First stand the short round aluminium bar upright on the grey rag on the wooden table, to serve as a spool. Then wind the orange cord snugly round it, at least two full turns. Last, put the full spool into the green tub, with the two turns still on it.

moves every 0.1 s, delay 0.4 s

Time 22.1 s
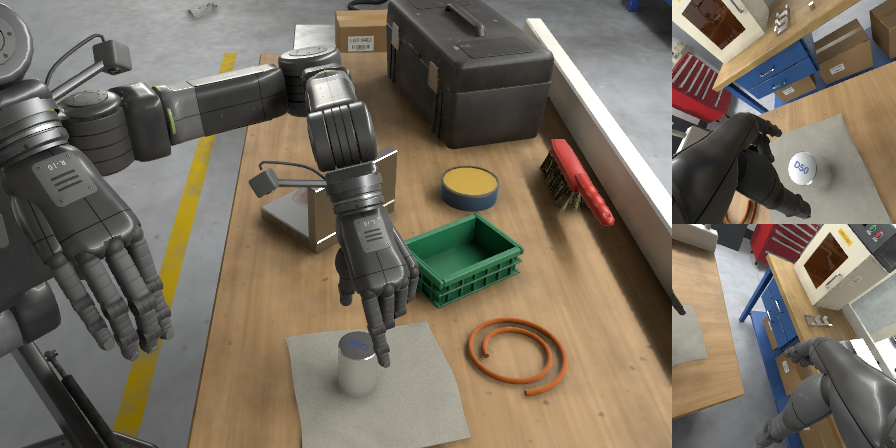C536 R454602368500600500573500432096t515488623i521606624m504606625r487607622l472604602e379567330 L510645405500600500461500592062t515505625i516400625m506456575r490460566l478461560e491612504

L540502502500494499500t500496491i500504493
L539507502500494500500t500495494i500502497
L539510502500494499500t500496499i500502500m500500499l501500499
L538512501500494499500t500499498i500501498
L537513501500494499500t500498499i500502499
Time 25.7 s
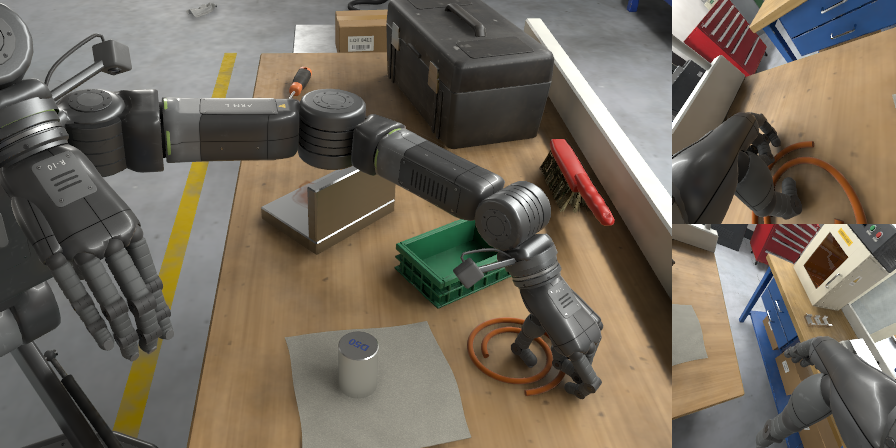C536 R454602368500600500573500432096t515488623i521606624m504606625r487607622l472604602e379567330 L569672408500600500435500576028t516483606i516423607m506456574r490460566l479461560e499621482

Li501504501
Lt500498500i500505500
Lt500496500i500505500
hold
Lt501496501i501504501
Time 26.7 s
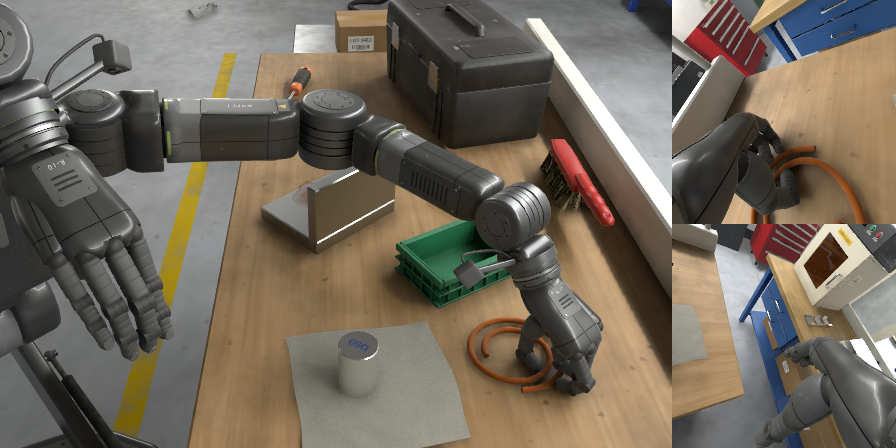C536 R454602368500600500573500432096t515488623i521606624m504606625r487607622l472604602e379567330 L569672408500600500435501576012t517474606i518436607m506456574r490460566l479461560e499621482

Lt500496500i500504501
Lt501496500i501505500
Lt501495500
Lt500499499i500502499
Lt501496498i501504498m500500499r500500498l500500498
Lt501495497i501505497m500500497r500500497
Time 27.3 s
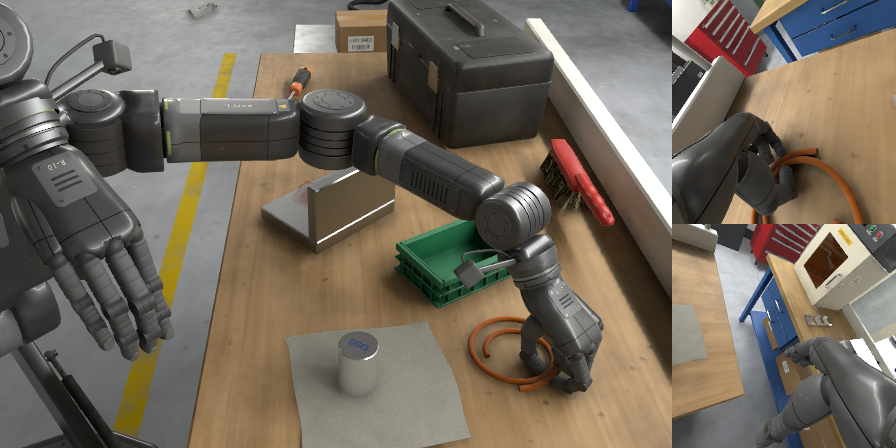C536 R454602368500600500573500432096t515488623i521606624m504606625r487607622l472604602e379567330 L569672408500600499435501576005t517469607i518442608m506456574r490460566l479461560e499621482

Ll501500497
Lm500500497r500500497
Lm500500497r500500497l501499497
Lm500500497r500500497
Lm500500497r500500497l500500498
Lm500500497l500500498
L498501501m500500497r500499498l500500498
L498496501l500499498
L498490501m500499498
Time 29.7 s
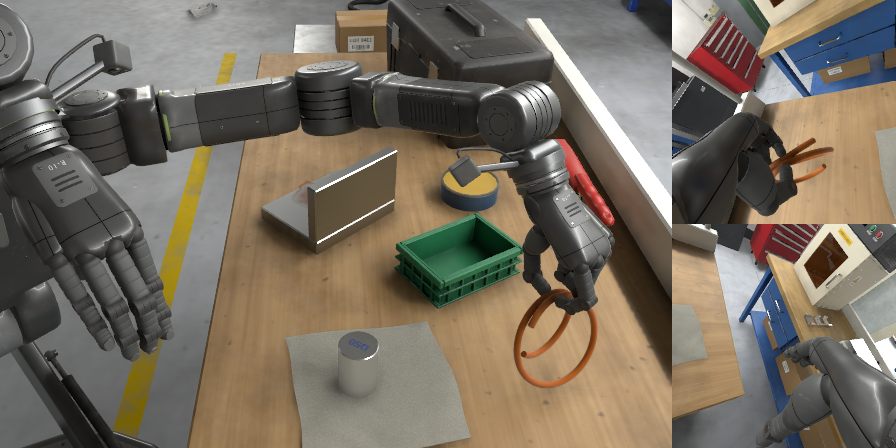C536 R454602368500600500573500432096t515488623i521606624m504606625r487607622l472604602e379567330 L563638409500600500443500582003t518467607i519442608m506455564r490458558l478459552e498609484

L457490505500519501500
L456491506500519501500
L457490506500519501500
L457490506500519500500
L457490505500519500500
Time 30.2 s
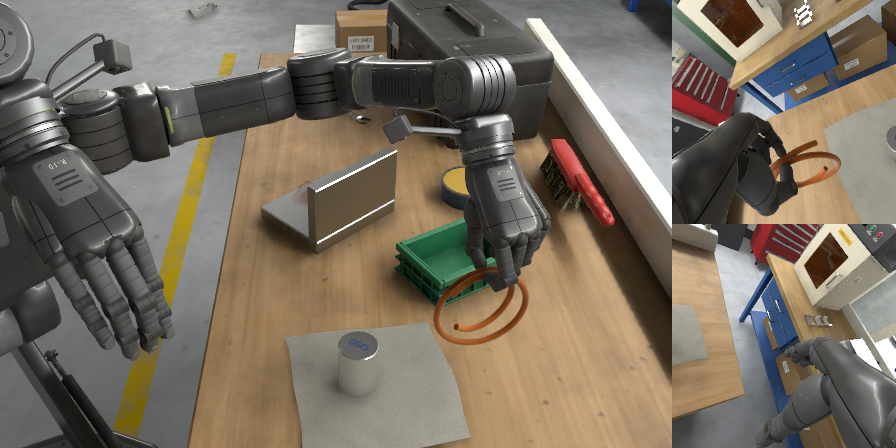C536 R454602368500600500573500432096t515488623i521606624m504606625r487607622l472604602e379567330 L543633412501600500470500595004t518467607i519442608m506455564r490458558l478459552e495608495

L457490506500518501500
L459491505500517501500
L466492504500515501500
L474494503500511500500
L485496502500506500500
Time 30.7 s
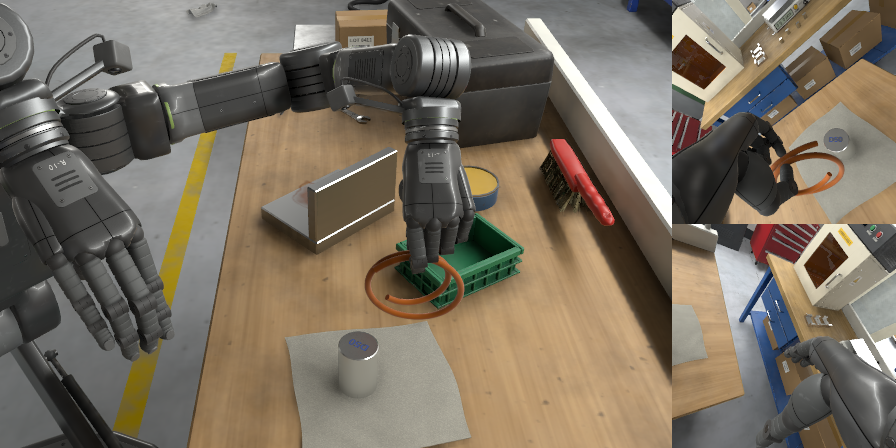C536 R454602368500600500573500432096t515488623i521606624m504606625r487607622l472604602e379567330 L523628415501600500502500600004t518467607i519442608m506455564r490458558l478459552e492609502

hold
hold
hold
hold
hold
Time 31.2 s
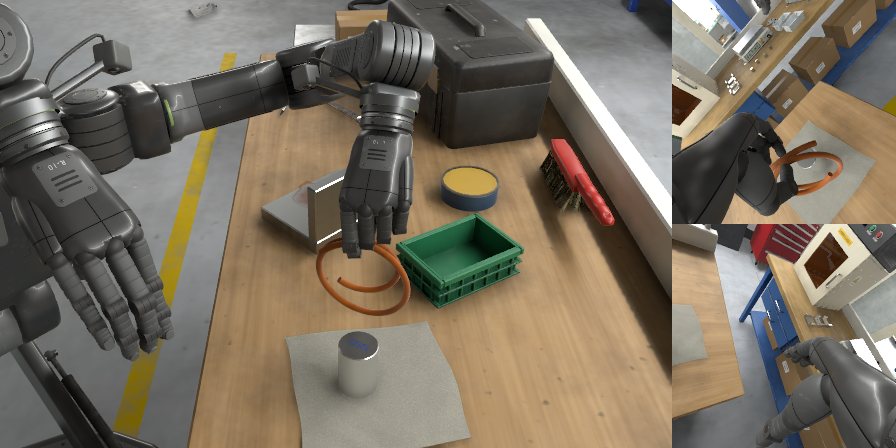C536 R454602368500600500573500432096t515488623i521606624m504606625r487607622l472604602e379567330 L508625416501600500524500597004t519467607i519442608m506455564r490458558l478459552e491609504

hold
hold
hold
hold
hold
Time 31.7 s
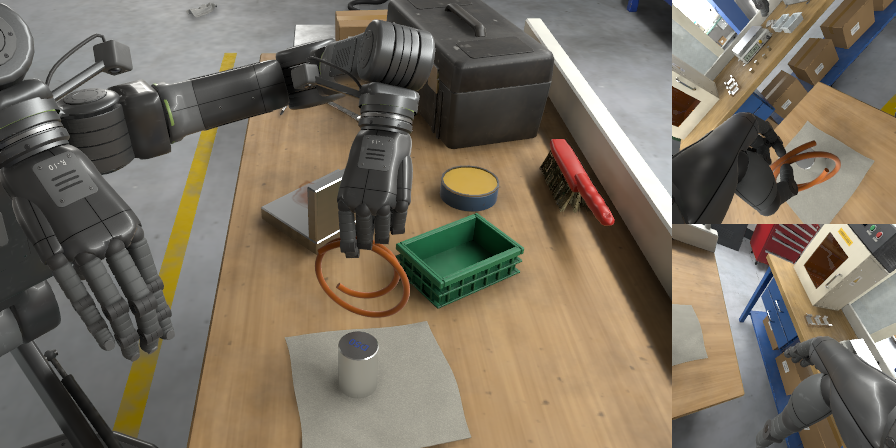C536 R454602368500600500573500432096t515488623i521606624m504606625r487607622l472604602e379567330 L508625416500600500524500597004t519467607i519442608m506455564r490458558l478459552e491609504

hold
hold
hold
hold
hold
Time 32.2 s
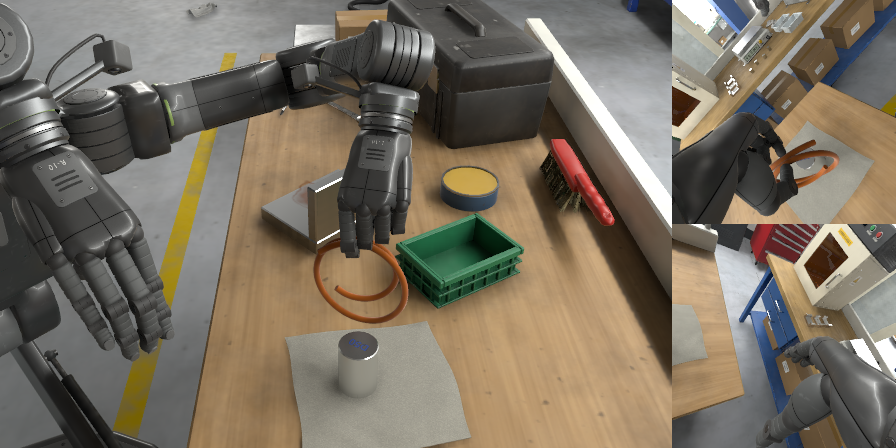C536 R454602368500600500573500432096t515488623i521606624m504606625r487607622l472604602e379567330 L508626416500600500524500597004t519467607i519442608m506455564r490458558l478459552e491609504

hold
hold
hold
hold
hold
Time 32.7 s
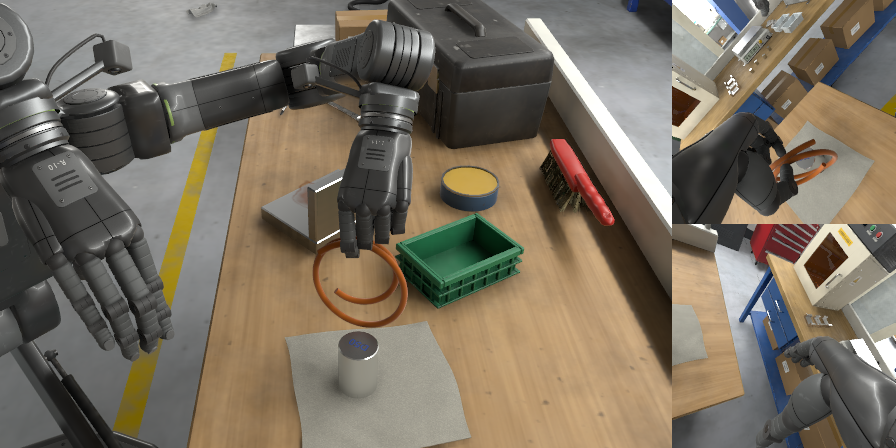C536 R454602368500600500573500432096t515488623i521606624m504606625r487607622l472604602e379567330 L508626416500600500524500597004t519467607i519442608m506455564r490458558l478459552e491609504

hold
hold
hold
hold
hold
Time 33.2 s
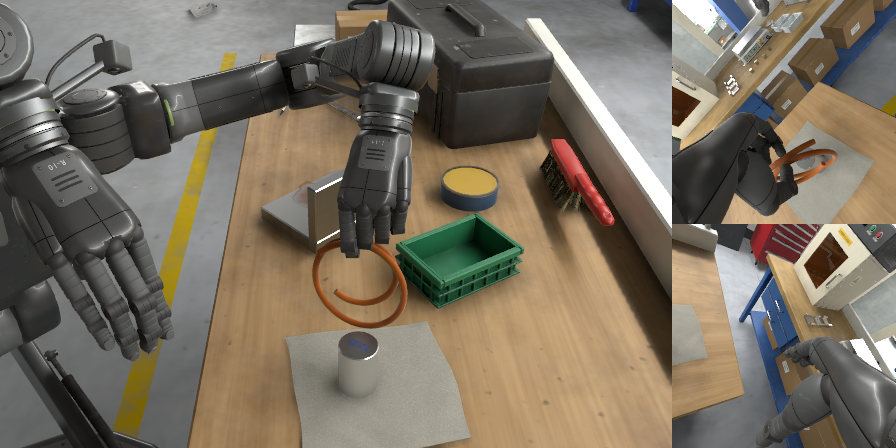C536 R454602368500600500573500432096t515488623i521606624m504606625r487607622l472604602e379567330 L508625416500600500524500597004t519467607i519442608m506455564r490458558l478459552e491609504

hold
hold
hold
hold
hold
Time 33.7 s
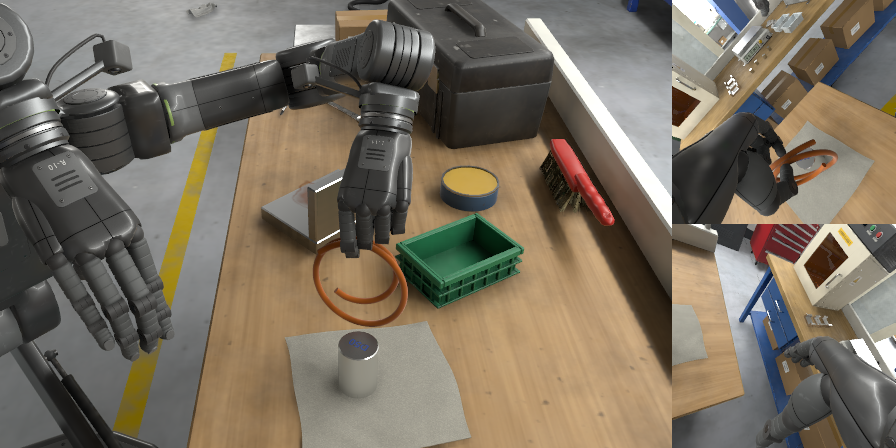C536 R454602368500600500573500432096t515488623i521606624m504606625r487607622l472604602e379567330 L508626416500600500524500597004t519467607i519442608m506455564r490458558l478459552e491609504

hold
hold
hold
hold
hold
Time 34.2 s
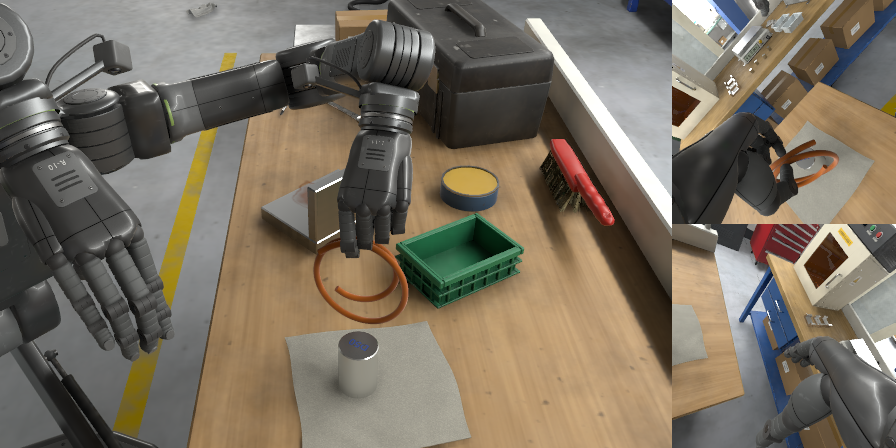C536 R454602368500600500573500432096t515488623i521606624m504606625r487607622l472604602e379567330 L508626416500600500524500597004t519467607i519442608m506455564r490458558l478459552e491609504

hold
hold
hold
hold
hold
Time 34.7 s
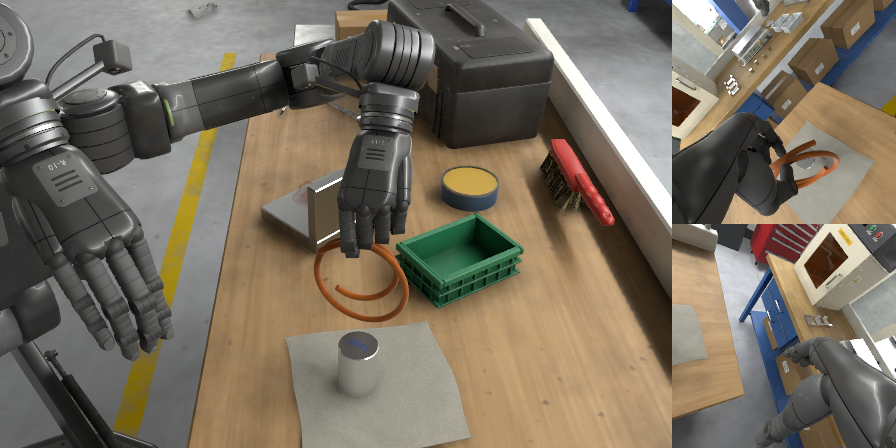C536 R454602368500600500573500432096t515488623i521606624m504606625r487607622l472604602e379567330 L508626416500600500524500597004t519467607i519442608m506455564r490458558l478459552e491609504

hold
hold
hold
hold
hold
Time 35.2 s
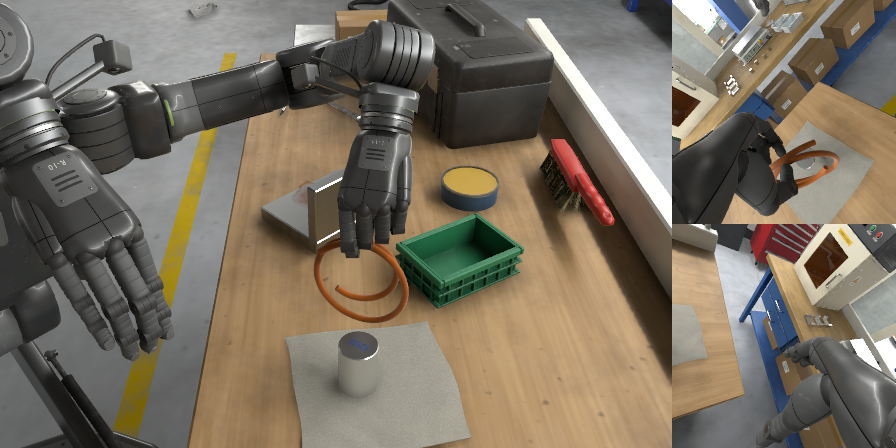C536 R454602368500600500573500432096t515488623i521606624m504606625r487607622l472604602e379567330 L508626416500600500524500597004t519467607i519442608m506455564r490458558l478459552e491609504

L498507499
L498516499
L498527498
L498532497e497505506
L497532491501500500500e500502500
